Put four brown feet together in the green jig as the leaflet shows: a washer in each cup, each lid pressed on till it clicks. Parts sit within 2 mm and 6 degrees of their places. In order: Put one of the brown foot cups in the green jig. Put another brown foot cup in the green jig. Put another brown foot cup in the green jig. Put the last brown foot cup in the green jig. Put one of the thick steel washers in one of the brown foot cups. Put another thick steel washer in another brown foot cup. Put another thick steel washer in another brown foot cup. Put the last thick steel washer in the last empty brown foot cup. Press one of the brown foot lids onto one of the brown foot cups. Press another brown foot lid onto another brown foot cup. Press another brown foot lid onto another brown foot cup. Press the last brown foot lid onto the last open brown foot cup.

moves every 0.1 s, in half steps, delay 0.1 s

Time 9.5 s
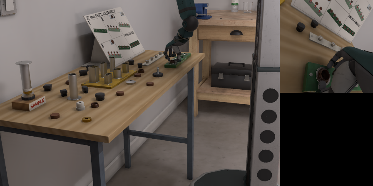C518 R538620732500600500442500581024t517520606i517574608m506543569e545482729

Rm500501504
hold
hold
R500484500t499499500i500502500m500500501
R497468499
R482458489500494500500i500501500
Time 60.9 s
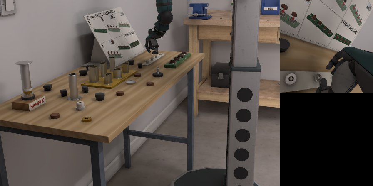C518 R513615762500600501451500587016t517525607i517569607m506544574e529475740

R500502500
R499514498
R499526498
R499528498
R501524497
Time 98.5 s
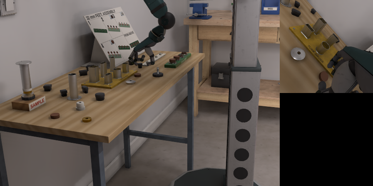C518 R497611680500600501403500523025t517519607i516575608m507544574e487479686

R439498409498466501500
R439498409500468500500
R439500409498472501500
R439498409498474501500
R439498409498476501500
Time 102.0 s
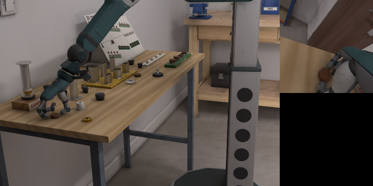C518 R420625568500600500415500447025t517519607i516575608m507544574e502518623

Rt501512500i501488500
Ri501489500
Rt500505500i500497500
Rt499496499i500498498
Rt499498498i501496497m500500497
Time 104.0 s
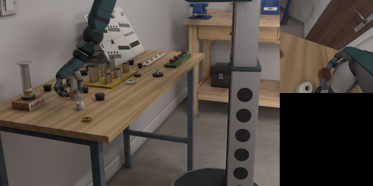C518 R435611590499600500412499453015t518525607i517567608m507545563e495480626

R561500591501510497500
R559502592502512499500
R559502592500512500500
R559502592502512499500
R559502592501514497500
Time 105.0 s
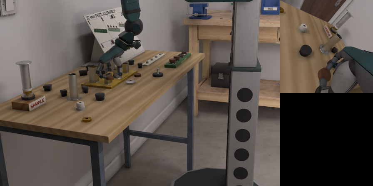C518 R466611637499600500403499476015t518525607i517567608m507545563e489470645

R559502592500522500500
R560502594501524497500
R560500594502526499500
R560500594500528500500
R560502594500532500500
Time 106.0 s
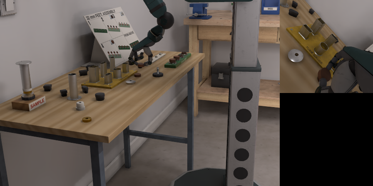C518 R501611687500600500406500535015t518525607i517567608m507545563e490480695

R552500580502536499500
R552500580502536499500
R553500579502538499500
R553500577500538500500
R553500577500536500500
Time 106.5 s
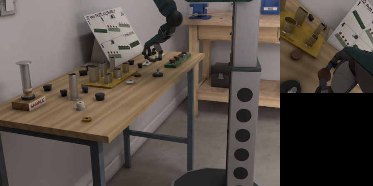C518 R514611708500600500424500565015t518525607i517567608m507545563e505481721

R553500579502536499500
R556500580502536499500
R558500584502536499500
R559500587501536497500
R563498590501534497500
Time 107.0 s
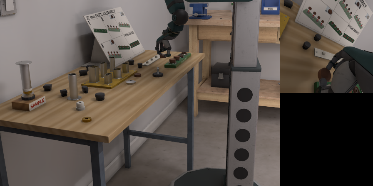C518 R527611728500600500448500585015t518525607i517567608m507545563e523479736

R564498592502534499500
R565500591502532499500
R565500589499528498500
R559500583499524498500
R553500573502520499500
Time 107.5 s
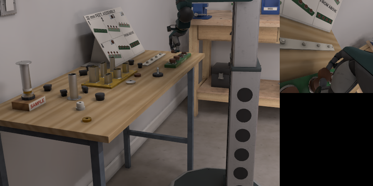C518 R543611752500600500475500597015t518525607i517567608m507545563e547473746

R542504554502514499500
R529504535502510499500
R515502519
hold
hold
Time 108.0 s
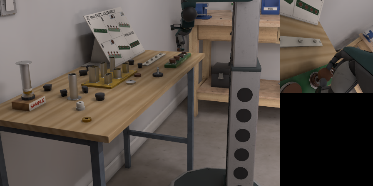C518 R551612763500600501484500599015t518525607i517567608m507545563e557472748

R502500499
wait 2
R499510498497498497500
R499522498496494495500
R499526498496494495500
R501526497496494495500
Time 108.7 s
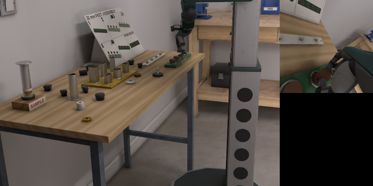C518 R551614763502600499482501598015t518525607i517567608m507545563e557474749

R500522500
R500516500
R500508500
hold
R500500500
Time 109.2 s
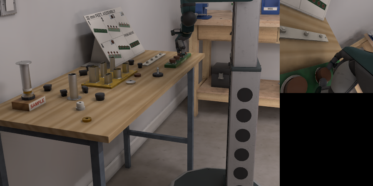C518 R552619762504600497480503598015t518525606i517567608m507545563e557478749

R499496498
R500492500
R500490500
hold
hold
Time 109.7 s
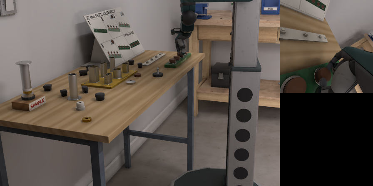C518 R551618762504600497480503598015t518525607i517567608m507545563e557476749

hold
R500504500
R500508500t499502499i501494497
Rt500501499i501498499
Rt500499500i500501500
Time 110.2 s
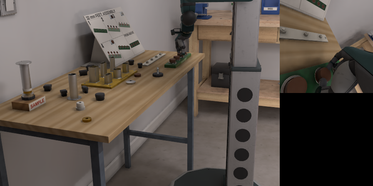C518 R551618762504600497480504598015t518525607i517567608m507545563e557477749

R500500500t500496501i500503500
Rt499494502i499505500
Rt499494499i499507499m500499505
Rt499498499i499504499m500498507
Rm500499508
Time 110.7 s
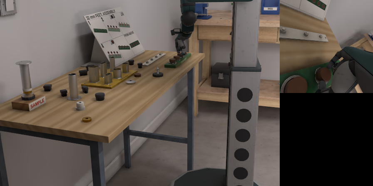C518 R551618762504600497480504598024t517519607i517574608m507544566e557477749

Rm500500506
Rm500501504
hold
hold
R500482500m500500501
R496466495500498500500
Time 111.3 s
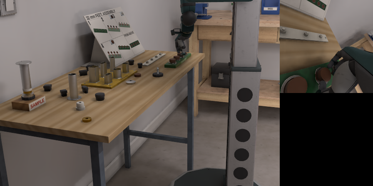C518 R551618762504600497480504598024t517520607i516574608m507544573e557477749

R477466473499492498500
R456474447499484498500
R441484432501474497500t500502499i500497499m500500499
R436494426503468497500t500499500i500499500m499500500
R438498427502464495500t500502500i500498500
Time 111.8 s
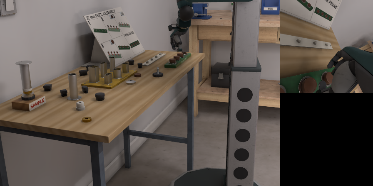C518 R543611753506600498468504595024t517520606i516574607m507544574e548471746

R443500432504464494500t500501500i500501500m500500501
R446500439505464496500t500501500
R449502442506464495500i500501500
R452502443506464495500
R454500446506464495500
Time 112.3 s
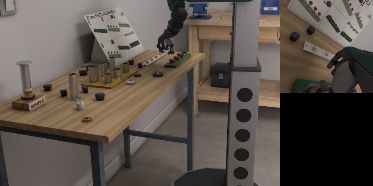C518 R529611735511599506438502578022t517521606i517573607m506544575e529475739

R455500448506464495500
R456500447506464495500
R458500446507466497500
R458500446507466497500
R458500446508464499500
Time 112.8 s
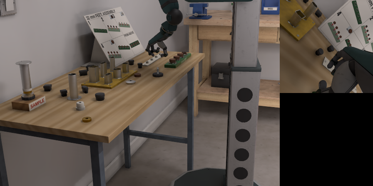C518 R518611722512598516415502553022t517521606i517573607m506544575e513478728

R458502446508464499500
R456502445508464499500
R455500444506464499500
R452502438506464499500
R450506437504464500500
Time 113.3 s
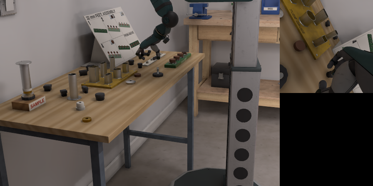C518 R506611708507596528402501521022t517521606i517573607m506544575e499480712

R449514435503468501500
R452520438501472502500
R465526452501480502500
R481528472500488500500
R492518486
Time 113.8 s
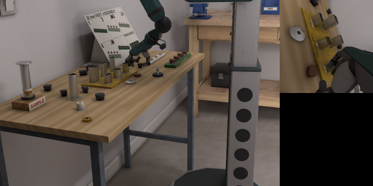C518 R494615693498595532400500494022t517521606i517573607m506544575e489483693

hold
R499500498
hold
R500502500
R502514499
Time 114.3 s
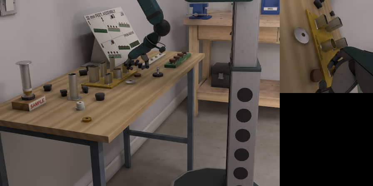C518 R493618691497595531400500491022t517521606i517573607m506544575e489485691

R503526497
R501530497
R500524500
R500514500
hold
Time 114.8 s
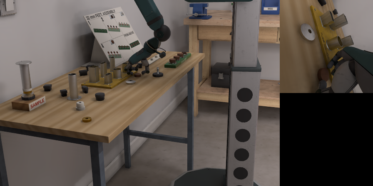C518 R493624691497595531400500491022t517521606i517573607m506544575e489491691

hold
Rt501506500i501495501
Ri500498500
Rt500503499i500498499m500500498
Rt500503499i500496499m500500497
Rt500503499i501495499m500500497
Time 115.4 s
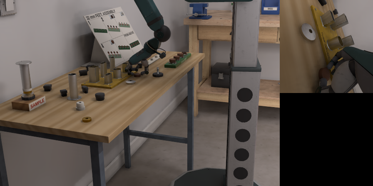C518 R493624690497595531400500491016t517526606i517571607m506544574e489492691

Rt500504499m500500497
Rt501505499i501496499m500500497
Ri500495499m500500497
Rm500500497
R500498500i501494498m500500497
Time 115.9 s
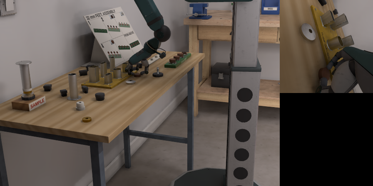C518 R493624690497595531400500491014t517527606i517569607m506544569e489492691

R500484500m500500497
R502468504
R512452517500506500500t500506498m500500497
R526446534500514500500t499504499i500496499
R542458558500524500500t499503499i500497499m500501499
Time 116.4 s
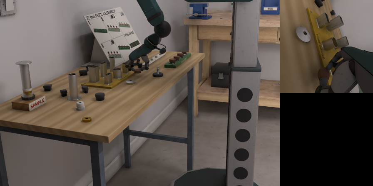C518 R494617692498595531400500493014t518527606i517568607m506544565e489485693

R554476575500532500500t500504499i501496499
R559488581500536500500t500504498i501495498m500501500
R559496581500536500500t500505498
R559500581500536500500t500506498i501494498m500500499
R559500581502536499500
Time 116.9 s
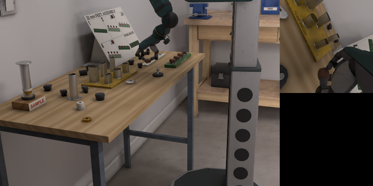C518 R508611710507595530402500522015t517527607i517568608m506545564e500480714

R560500585502536499500
R563500586502536499500
R566500587500536500500
R566498587500536500500
R566498588502534499500
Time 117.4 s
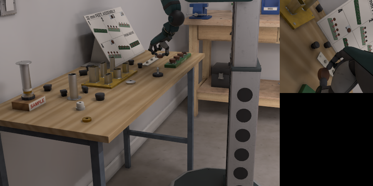C518 R524611732517595526416500554015t517527607i517568608m506545563e521479735

R566500588502532499500
R566500588499530498500
R568500588499528498500
R568498588502526499500
R567498586502524499500
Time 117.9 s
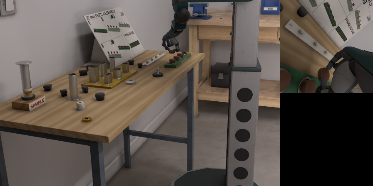C518 R542611756524595520435500576015t517527607i517568608m506545563e544474746

R562500579500520500500
R556500569500518500500
R544500553500512500500
R529500535502508499500
R515500519t500505498i500495498
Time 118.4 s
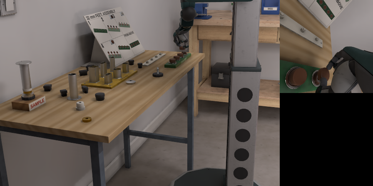C518 R557611776527595515451500587015t517527607i517568608m506545563e560472749

Rt500503499i500497499
Rt500502499i500498499m500500502
hold
R500502500m500499503
R499510498496502500500
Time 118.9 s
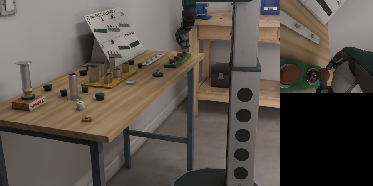C518 R558611778527595515452500588015t517527607i517568608m506545564e561472749

R499520498491502500500
R500524500489502500500
R500526500489504500500
R498522501494502501500
R497516499
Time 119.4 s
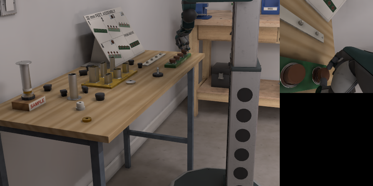C518 R559616778527596508453506588014t517527607i517568608m506544566e561475749

Rt500503499m500500501
R500506500i501497499m500501500
R500502500t501504500i501496499m500501499
R500496500m500501498
R500494500t501505499i500495498m500500497
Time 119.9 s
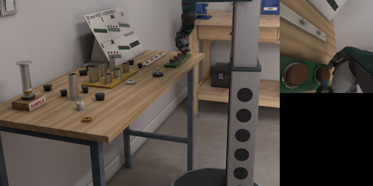C518 R558618778527596507454507588015t517526606i517568607m506545566e561476750

R500492500
Rt500503499i500498499m500500499
Rm500500501
Rm500500502
Rm500499503
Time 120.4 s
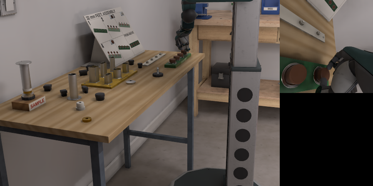C518 R558617778527596507453507588015t517527607i517568607m506545564e561475749

hold
R500504500
R500508500t500502499
Rt500501500i500499500
Rt500499500i500501500m500500499
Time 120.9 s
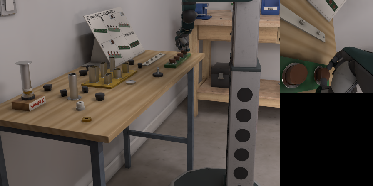C518 R558618778527596507453507588014t517526606i517568607m506544566e561476750

Rt500497501i500504500
R499502498t499494502i499505500
Rt499495500m500500501
Rm500500505
Rm500500506
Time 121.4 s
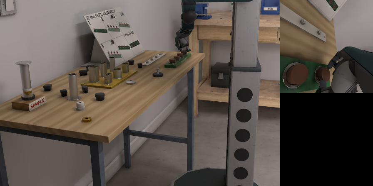C518 R558618777527596507453507588022t516521608i517573607m506544566e561476750

Rm500500506
hold
Rm500500502
Rm500500501
Rm500500501
R500498500
R500488500
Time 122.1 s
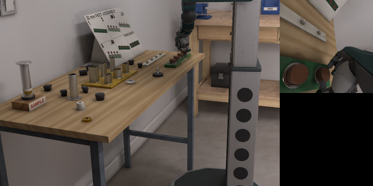C518 R558618777527596507453507588022t516521607i517573607m506543574e561476750

R500474500t500495501i499506501
R500456500t499490510i498514515
R500440500t500486516i499515518
R501428502t500487515
R500420500t503492508i501503504
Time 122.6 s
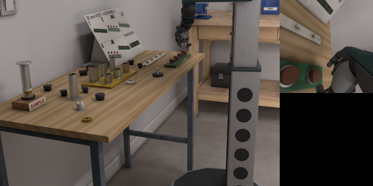C518 R558606777527596507453506588043t516509620i515589624m506543574e561463746

R500424500t500498502
R500436500t499499500
R500452500t498499500
R500466500
R501482502
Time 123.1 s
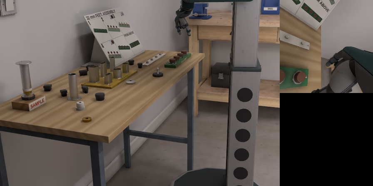C518 R558590777527596507453506588048t516503624i515590625m506543574e562449740

hold
hold
hold
hold
hold
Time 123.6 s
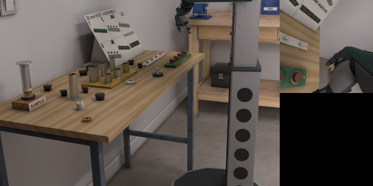C518 R558588778527596507453507588049t515503624i515590625m506543574e562447739

hold
hold
hold
hold
hold
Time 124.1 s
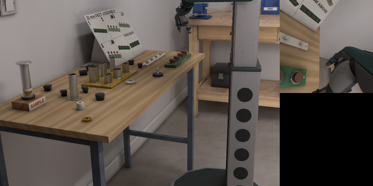C518 R558588778527596507453507588049t515503624i515590625m506543574e562447739

done
